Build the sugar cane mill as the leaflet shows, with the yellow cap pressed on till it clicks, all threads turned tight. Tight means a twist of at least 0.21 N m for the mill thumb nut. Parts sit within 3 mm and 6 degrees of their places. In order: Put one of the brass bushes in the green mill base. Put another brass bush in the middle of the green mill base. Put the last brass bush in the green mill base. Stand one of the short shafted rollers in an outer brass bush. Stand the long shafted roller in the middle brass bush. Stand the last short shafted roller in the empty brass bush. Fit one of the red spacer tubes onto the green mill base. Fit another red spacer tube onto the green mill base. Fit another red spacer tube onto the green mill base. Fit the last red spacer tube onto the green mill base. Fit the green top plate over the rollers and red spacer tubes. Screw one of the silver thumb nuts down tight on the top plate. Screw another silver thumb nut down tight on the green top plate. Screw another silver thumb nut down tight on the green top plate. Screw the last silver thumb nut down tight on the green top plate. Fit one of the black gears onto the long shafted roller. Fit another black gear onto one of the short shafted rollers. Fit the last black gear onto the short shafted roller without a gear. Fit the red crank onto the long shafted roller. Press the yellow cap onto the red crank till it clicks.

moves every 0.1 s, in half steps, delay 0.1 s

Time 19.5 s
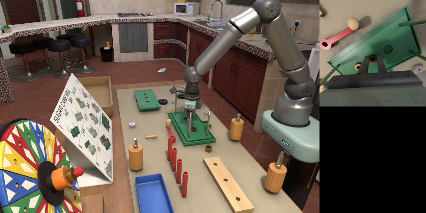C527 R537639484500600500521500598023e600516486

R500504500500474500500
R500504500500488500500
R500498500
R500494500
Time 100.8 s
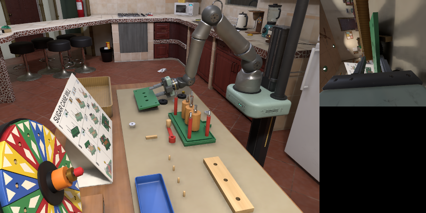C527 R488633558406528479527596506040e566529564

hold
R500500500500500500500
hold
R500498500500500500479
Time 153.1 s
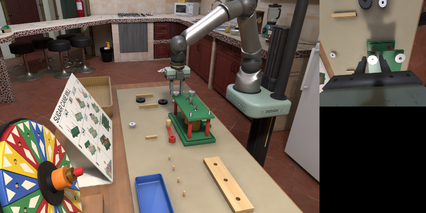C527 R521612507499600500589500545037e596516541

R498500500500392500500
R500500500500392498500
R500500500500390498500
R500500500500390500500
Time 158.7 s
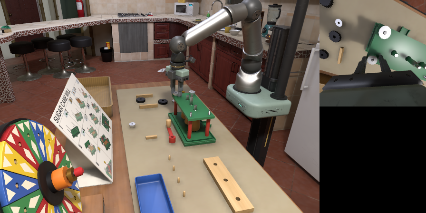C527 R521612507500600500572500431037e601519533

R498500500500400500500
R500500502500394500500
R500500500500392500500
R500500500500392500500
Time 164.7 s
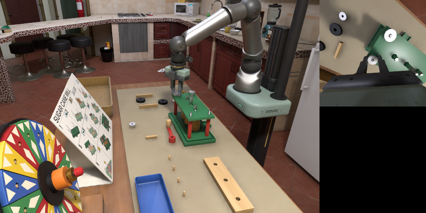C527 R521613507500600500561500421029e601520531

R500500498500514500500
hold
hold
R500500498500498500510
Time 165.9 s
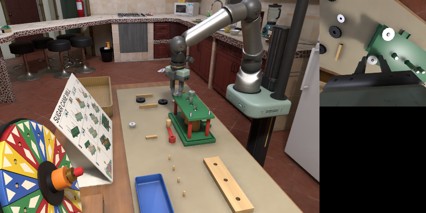C527 R521613507500600500583500445037e600518534

R498500500500392500500
R500500500500392500500
R500500500500390500500
R500500500500390500500
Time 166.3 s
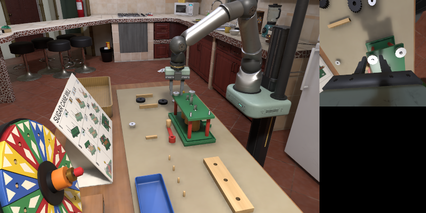C527 R521613507499600500597501524037e597516540

R500500500500392500500
R500500500500392498500
R500500500500390498500
R500500500500390500500
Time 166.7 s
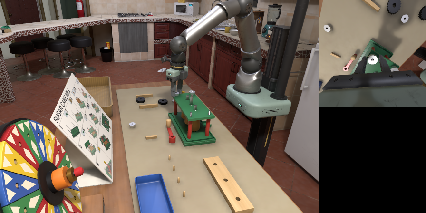C527 R521613507500600500547500588037e593516545

R500500500500392500500
R500500500500392500500
R500500500500390500500e492498513
R500500500500390500500
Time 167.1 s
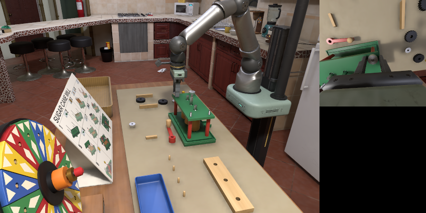C527 R521613507500600500467500594037e591515550

R500502498500390500500
R500500500500392500500
R500500500500392500500
R500500500500390500500
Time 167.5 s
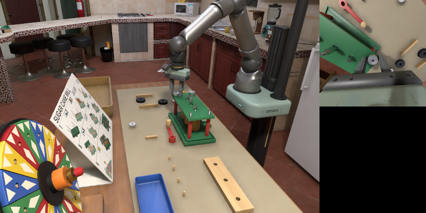C527 R521613507500600500408500539037e588515554

R500500500500390500500
R500500500500398500500
R500500500500412500500
R500500500500438500494
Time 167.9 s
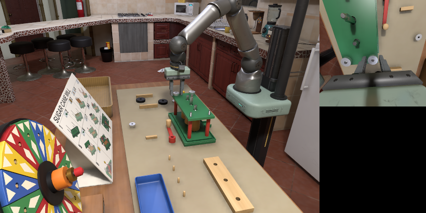C527 R521613507500600500408500461037e585515558

R502500500500472500500
R500500500500494500494
hold
hold
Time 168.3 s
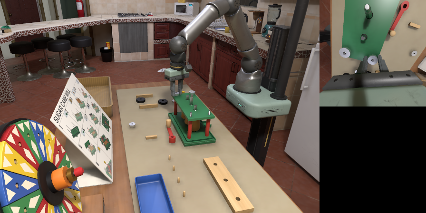C527 R521613507500600500417500443029e584516559

hold
R500500500500516500494
R500500500500544500500
R500500500500572500500
R500500500500596500500
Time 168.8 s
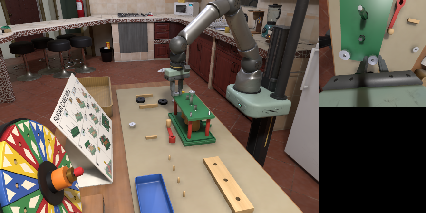C527 R521613507500600500407500464029e586515557

R500500500500610500500
R500500500500612500500
R500500500500612500500
R500500500500614500500
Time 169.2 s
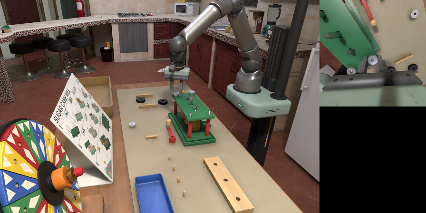C527 R521613507500600500410500543029e589515553

R502500500500614500500
R502500500500614500500
R502500500500614500500
R502500500500612500500
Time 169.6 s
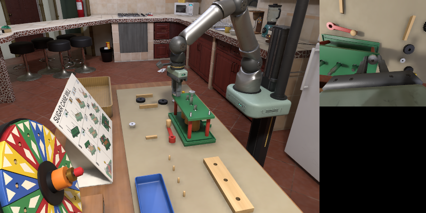C527 R521613507500600500475500597029e592515548

R502500500500612500500
R502500500500614500500e519506471
R502500500500614500500
R502500500500612500500
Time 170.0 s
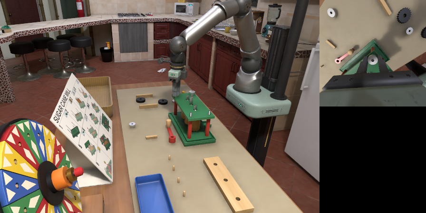C527 R521613507500600500557500582029e595516543

R502500500500614500500
R500500500500614500500
R500500500500606500500
R500500500500592500500
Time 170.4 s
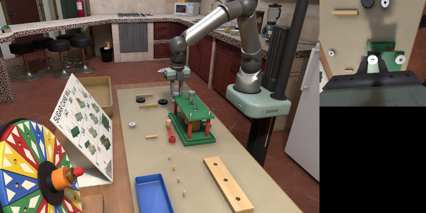C527 R521613507500600500599500511028e598518538

R500500500500566500500
R500500502500532500500
hold
R502500500
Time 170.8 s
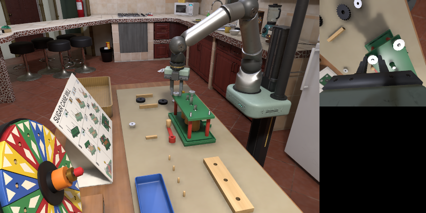C527 R521613507500600500596500473029e599518536

hold
R502500500500500500510
R500500500500500500509
R500500500
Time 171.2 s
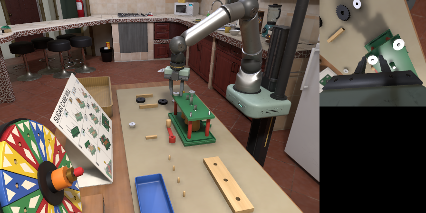C527 R521613507500600500596500472038e599518536

hold
hold
hold
R500472500500488500500
R500450502500472500500
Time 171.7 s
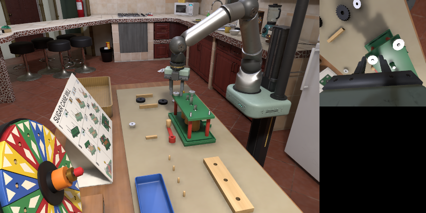C527 R521611507500600500597500476038e599517537

R502454514500458500500
R501476528500444500503
R500506552500422500500
R501532572500406500503
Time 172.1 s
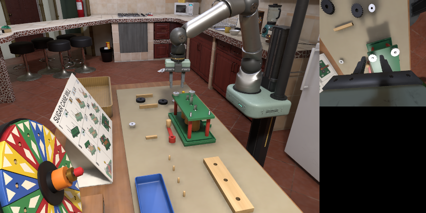C527 R521605513500600500598500520041e600513544

R502550584500398500500
R503560590500396500500
R503562590500396500500
R503564590500396500505
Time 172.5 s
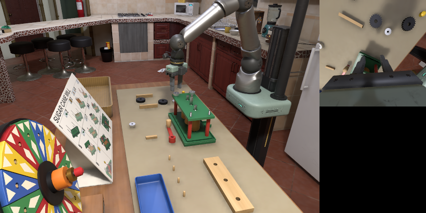C527 R522618533500600500556501583044e596511554

R503564588500396500500
R502560582502402500500
R502550564502422500500
R501536542500446500500
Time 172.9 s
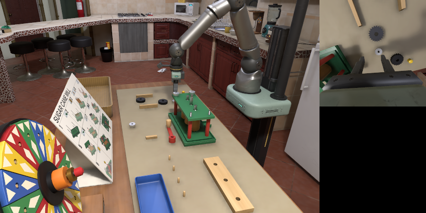C527 R523631550500600500488500599049e589512562

R500520520500472500500
R501506506
hold
R500498500500500500500
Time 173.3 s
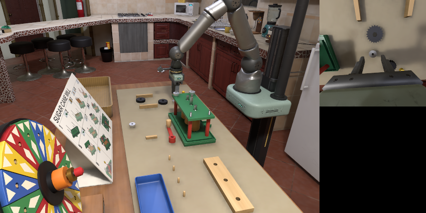C527 R523633553500600500476500597049e588513564

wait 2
R500522500500498500500
R500544500500494500500
R498552500500494500500
R500544500500496500485
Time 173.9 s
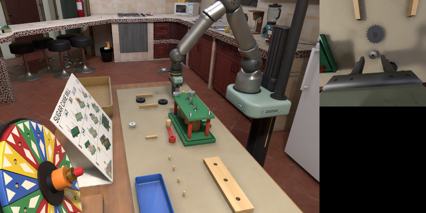C527 R523639553500600500473500596049e583516563

R500528500
R500512500
hold
hold
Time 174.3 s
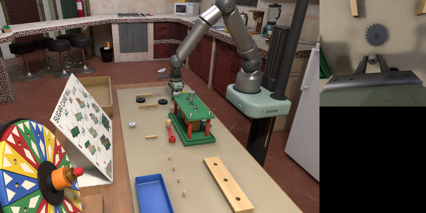C527 R523645553500600500472500596034e581517562

R500498500500500500466
hold
R500500500
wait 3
R500472500500490500500
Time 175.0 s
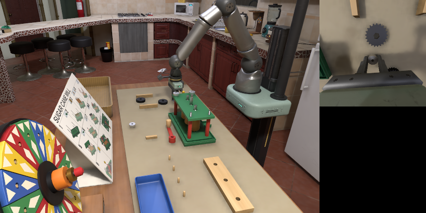C527 R523644553500600500472500596028e581517562

R500442500500476500500
R503416494500460500500
R506402483500444500500
R515404456500428500500
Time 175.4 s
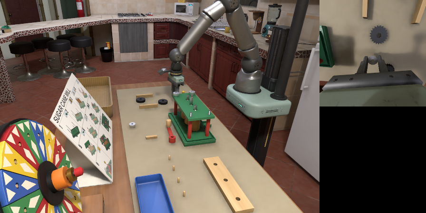C527 R523630552500600500451500587028e591510567

R524416431500416500500
R529434410500412500500
R534446399500412500500
R535452395500412500500
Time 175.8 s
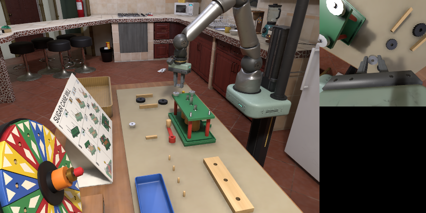C527 R529613535499600500408500540028e599507567

R535454395500412500500
R535454395500410500500e507500475
R533454395500412500500
R535454395500412500500
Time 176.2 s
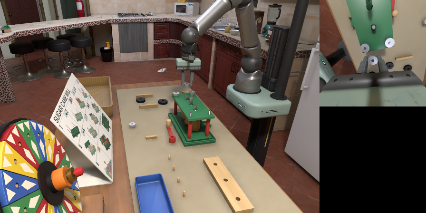C527 R536603512499600500404499473028e601506562

R534454397500412500500
R535452395500412498500
R535454395500412498500
R535454395498410500500
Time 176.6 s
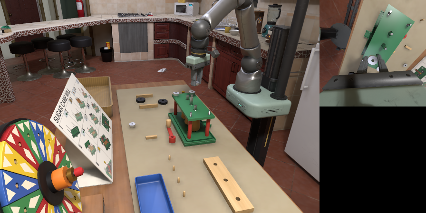C527 R544592489500600500442500419028e597510556

R533456395498410500500
R530470404500412500500
R528490414500416500500
R519522443500430500500
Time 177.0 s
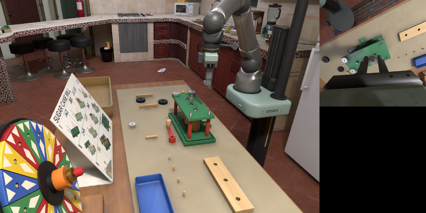C527 R551584467500600500506500400028e592516545

R510550470498446500500
R505560489498462500500
R500552498500476500500
R500530500500488500500
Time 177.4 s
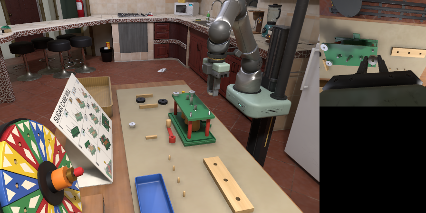C527 R553594461500600500543500409028e588520542

hold
R500498502
hold
hold
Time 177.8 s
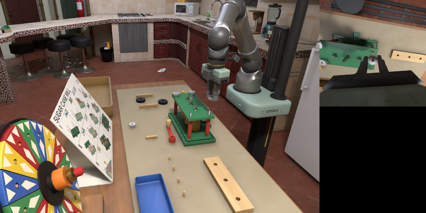C527 R553597461500600500545500411028e587520543

R500500500
R500502500
R500514498
R498526498
R498534498
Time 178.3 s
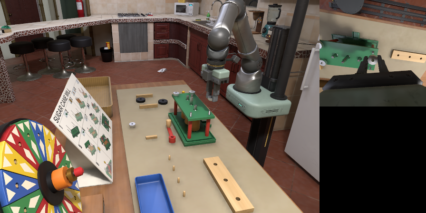C527 R553599461500600500545500411028e587521542

R498536500
R498534498
R498528498
R500522500
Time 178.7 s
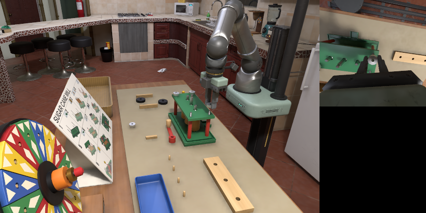C527 R553606460500600500545500411028e585523541

R500518500
R498510500
hold
hold
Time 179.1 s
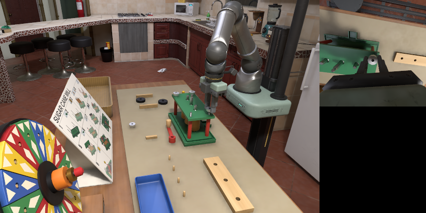C527 R552610460500600500545500411028e584523540

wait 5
R498508498500500500504
R498516498500504500500
R498514500500528500500
R500506500500556500500
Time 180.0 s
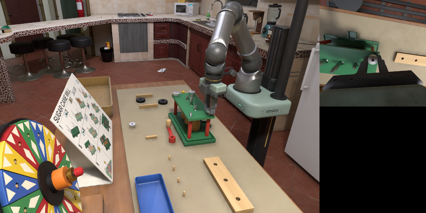C527 R552612460500600500542500409027e584524539

R500500498500582502500
R500500498500602502500
R500500498500610500500
R500500498500610500500
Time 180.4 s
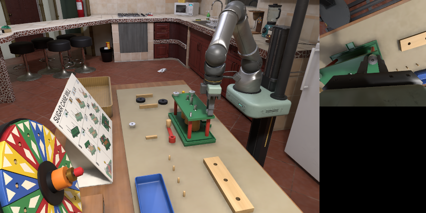C527 R552612460500600500477500403027e589523537

R500500498500610502500
R500500498500612500500e530494482
R500500498500612500500
R500500498500610502500
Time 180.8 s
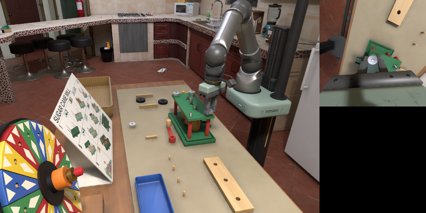C527 R552612460500600500412500453027e594521533

R500500498500610502500
R498500498500612500500
R498500498500612502500
R498500498500612502500
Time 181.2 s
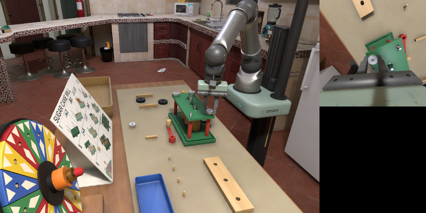C527 R552612460500600500406500534027e599521530

R498500498500610502500
R498500498500610502500
R498500498500612502500
R498500498500612502500
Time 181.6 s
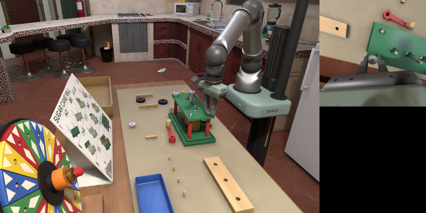C527 R552612460500600500463500593027e604521527

R498500498500610502500
R498500498500610502500
R498500498500610502500e528508478
R498500498500612502500
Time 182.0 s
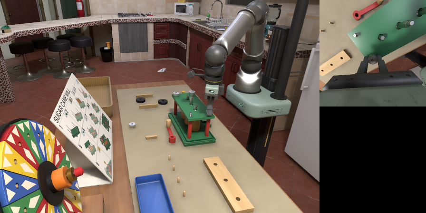C527 R552612460500600500544500590027e609522524

R498500498500612502500
R498500498500608500500
R498500500500596500500
R498500500500580502500
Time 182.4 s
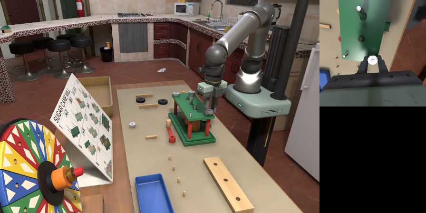C527 R552612460500600500596500529027e613524520

R498500500500548502500
hold
hold
hold
